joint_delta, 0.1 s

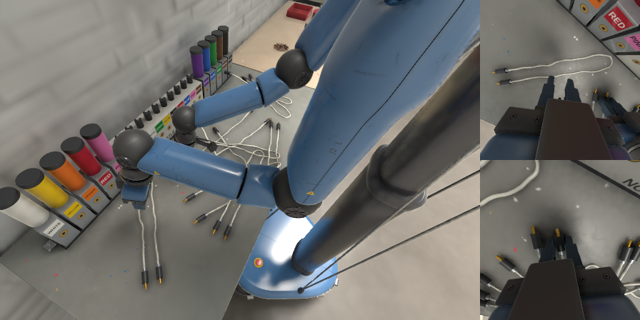R joints -43 24 50 -1 -65 8, 462 137 855, 14 11 -98, 59 -81 0, 24. L joints 16 -5 106 -3 -88 12, 436 330 953, 20 11 -97, 48 -88 0, 24. Torso joints 845. Base. Camera 99 460 1507, 25 -55 -80, -88 -47 5

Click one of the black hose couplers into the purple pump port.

R500498505500497500476 B500500500
